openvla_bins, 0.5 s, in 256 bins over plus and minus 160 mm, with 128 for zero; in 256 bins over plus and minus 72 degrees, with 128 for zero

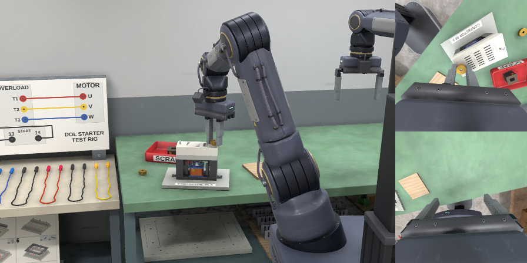R 486 -108 1557, 0 96 28, 100 -1 3, 110. L 49 26 1489, 0 96 29, -78 -18 60, 23. Base. Camera 577, 0 -96 -29

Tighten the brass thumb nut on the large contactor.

128 128 128 128 128 128 255 128 128 128 128 195 149 1 128 128 128
